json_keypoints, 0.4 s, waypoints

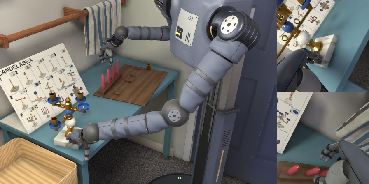R 248 -564 182, 0 0 -100, 39 -92 0, 40, tips 15 19 124, 24 74 125, 6 74 126, -10 40 66, -21 39 59. L 534 -66 32, 12 -16 -98, -11 98 -17, 96, tips 15 12 123, 21 -106 124, 4 -106 126, -13 -107 122, -28 -104 102. Base. Camera 735 935 882, -36 -79 -49, -91 40 3
{"right": {"points": [248.2, -564.9, 301.5, 236.8, -536.8, 181.6, 259.9, -591.8, 181.4], "thumb": [15.0, 19.4, 124.1], "index": [24.1, 74.0, 125.2], "middle": [5.6, 74.0, 125.7], "ring": [-10.2, 40.4, 65.8], "little": [-21.3, 39.3, 59.4]}, "left": {"points": [519.8, -47.5, 150.0, 527.6, -9.5, 22.5, 539.8, -123.2, 42.2], "thumb": [15.0, 12.1, 123.0], "index": [20.9, -106.1, 124.1], "middle": [4.2, -106.4, 125.5], "ring": [-12.6, -106.9, 121.5], "little": [-28.2, -104.4, 102.2]}, "base": [0.0, 0.0, 0.000]}

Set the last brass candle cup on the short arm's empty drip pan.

{"right": {"points": [114.7, -636.3, 272.2, 111.0, -605.9, 152.4, 118.5, -665.3, 152.1], "thumb": [15.1, 19.4, 124.2], "index": [24.0, 73.9, 125.2], "middle": [5.2, 73.5, 125.7], "ring": [-10.2, 40.3, 65.8], "little": [-21.0, 39.5, 59.1]}, "left": {"points": [519.5, -48.2, 147.1, 526.8, -8.7, 20.1, 539.0, -122.5, 38.3], "thumb": [15.0, 12.0, 123.1], "index": [20.8, -105.1, 123.9], "middle": [4.0, -103.7, 125.9]}, "base": [0.0, -0.1, 0.000]}
